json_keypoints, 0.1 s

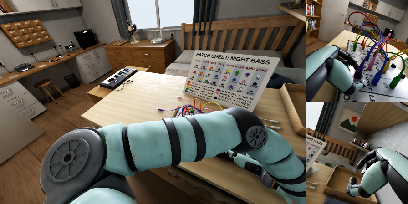R 545 -240 1097, 44 52 -73, 83 6 55, 13, tips 14 22 91, 14 57 91, 5 37 62. L 492 77 863, 66 64 -40, 66 -74 -10, 1, tips 16 -28 91, 16 -47 92, 5 -38 53. Base. Head 50 34. Camera 144 66 1331, 43 64 -64, 75 -64 -14
{"right": {"points": [491.4, -302.5, 1184.9, 531.0, -240.8, 1088.5, 558.3, -239.0, 1106.4], "thumb": [14.2, 21.7, 90.7], "index": [14.2, 57.3, 91.3], "middle": [5.2, 36.8, 62.2]}, "left": {"points": [412.9, 0.4, 911.4, 498.7, 69.0, 861.7, 484.6, 84.9, 863.9], "thumb": [15.7, -28.5, 90.6], "index": [15.8, -47.2, 91.7], "middle": [5.4, -37.7, 52.5]}, "base": [0.0, 0.0, 0.000], "head": [0.870, 0.586]}

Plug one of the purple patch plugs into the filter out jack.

{"right": {"points": [491.7, -302.8, 1184.7, 531.2, -241.1, 1088.2, 558.6, -239.3, 1106.2], "thumb": [13.9, 21.5, 90.0], "index": [13.9, 57.1, 91.2], "middle": [5.2, 36.9, 62.4]}, "left": {"points": [412.3, -0.5, 905.6, 497.7, 68.2, 855.6, 484.3, 83.3, 857.7], "thumb": [16.8, -46.3, 79.9], "index": [19.5, -30.3, 78.8], "middle": [5.4, -37.6, 52.6]}, "head": [0.869, 0.586]}
